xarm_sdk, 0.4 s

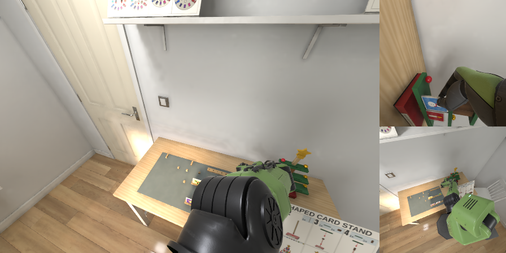R -109 -706 125, -81 -18 -56, 13 -98 13, 0, tips 15 37 124, 17 51 125, 6 45 62, -10 43 55. Base. Head -60 39. Camera 92 -75 879, 39 -68 -63, -87 -50 0
arm.set_servo_cartesian([-109.2, -705.7, 125.5, 166.5, 55.2, -3.7])
arm.set_gripper_position(0)
arm.move_thumb(15.2, 37.0, 124.4)
arm.move_index(16.7, 51.0, 125.5)
arm.move_middle(6.3, 44.6, 62.4)
arm.move_ring(-10.2, 43.4, 55.2)
base.move(0.0, 0.0, 0.0)
head.move(-60.3, 38.8)

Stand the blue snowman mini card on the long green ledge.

arm.set_servo_cartesian([-110.7, -704.9, 121.7, 165.1, 52.8, -4.8])
arm.move_thumb(17.5, 47.3, 120.4)
arm.move_index(17.9, 43.2, 122.9)
arm.move_middle(6.3, 44.7, 62.3)
arm.move_ring(-10.2, 43.5, 55.2)
head.move(-60.2, 38.8)
